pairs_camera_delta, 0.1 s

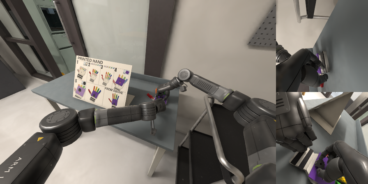R 160 51 646, -3 79 62, -97 -18 18, 12, tips 11 27 124, 18 64 125, 7 44 68, -10 40 60, -21 39 55. L 110 99 601, -18 9 98, -97 14 -19, 6, tips 15 -32 125, 15 -63 126, 6 -44 74, -10 -40 66, -21 -40 60. Base. Head -14 32. Camera 471, 3 -78 -62

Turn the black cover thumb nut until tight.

R: position x=+0 y=+1 z=+1 rotation rx=+0.0 ry=+0.5 rz=+0.0 grip=-12 thumb thumb_x=+9 thumb_y=+28 thumb_z=-9 index index_x=+1 index_y=-27 index_z=-11 middle middle_x=+0 middle_y=+0 middle_z=-3 ring ring_x=+0 ring_y=+1 ring_z=-3 little little_x=+0 little_y=+1 little_z=-2 | L: position x=-2 y=+7 z=+6 rotation rx=-1.0 ry=-0.6 rz=+0.4 grip=+1 thumb thumb_x=+1 thumb_y=+0 thumb_z=+0 index index_x=+1 index_y=-2 index_z=+1 middle middle_x=+0 middle_y=+0 middle_z=+0 ring ring_x=+0 ring_y=+0 ring_z=+0 little little_x=+0 little_y=+0 little_z=+0 | base forward=+0 left=+0 turn_left=+0.0
